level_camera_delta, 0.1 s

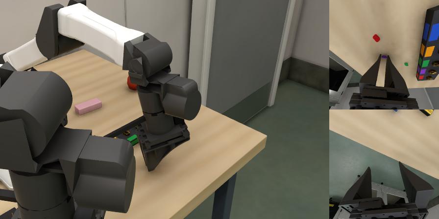R -169 428 289, -2 100 2, 9 -2 100, 75. L -24 537 616, 19 98 6, -31 0 95, 16. Camera 1400, 1 54 84, 100 -2 0

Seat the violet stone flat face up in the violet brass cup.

R500500500500500500500 L500500500500500500497
